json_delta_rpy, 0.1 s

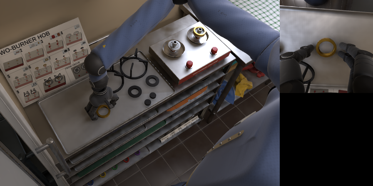R 685 86 27, 0 0 -100, 20 98 0, 78, tips 0 -51 177, 15 49 178, -15 49 178. Base. Camera 143 457 1229, 34 -40 -85, -71 -70 4

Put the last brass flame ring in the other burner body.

{}
